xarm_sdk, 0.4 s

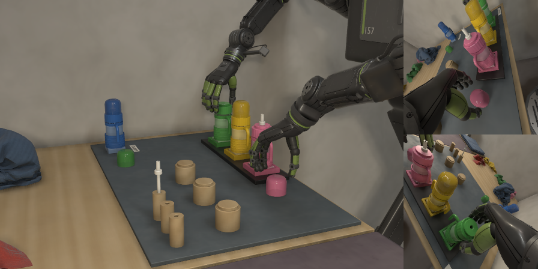R 326 -417 140, 1 -2 -100, 89 46 -1, 64, tips 15 7 124, 21 86 125, 4 87 126, -12 86 122, -28 88 109. L 353 -30 72, 0 0 -100, -50 86 0, 62, tips 15 -8 124, 21 -85 126, 4 -85 126, -13 -86 122, -28 -88 109. Base. Camera 903 904 470, -34 -90 -28, -93 36 -1
right.set_servo_cartesian([325.8, -417.2, 140.3, -179.6, 1.4, 117.4])
right.set_gripper_position(571)
right.move_thumb(15.2, 7.0, 124.3)
right.move_index(21.4, 86.2, 125.5)
right.move_middle(3.7, 86.7, 125.6)
right.move_ring(-12.1, 86.2, 121.8)
right.move_little(-27.9, 88.4, 109.1)
left.set_servo_cartesian([352.9, -29.6, 72.1, -179.7, 0.1, -149.8])
left.set_gripper_position(549)
left.move_thumb(14.7, -8.1, 124.3)
left.move_index(21.4, -85.1, 125.7)
left.move_middle(4.2, -85.2, 125.6)
left.move_ring(-12.6, -86.0, 121.6)
left.move_little(-27.9, -88.0, 109.1)
base.move(0.0, 0.0, 0.0)

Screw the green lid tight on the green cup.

right.set_servo_cartesian([324.9, -415.4, 139.7, -179.7, 1.0, 132.9])
right.set_gripper_position(569)
right.move_thumb(15.1, 6.5, 124.3)
right.move_index(21.4, 86.0, 125.5)
right.move_middle(3.7, 86.5, 125.6)
right.move_ring(-12.0, 86.1, 121.7)
right.move_little(-27.4, 88.7, 109.4)
left.set_servo_cartesian([352.9, -29.7, 72.0, -179.7, 0.1, -149.8])
left.set_gripper_position(548)
left.move_thumb(14.8, -7.6, 124.9)
left.move_index(21.4, -85.3, 125.7)
left.move_middle(4.3, -85.3, 125.6)
left.move_ring(-12.6, -86.4, 121.6)
left.move_little(-28.0, -88.0, 109.5)
base.move(-0.1, 0.0, 0.0)
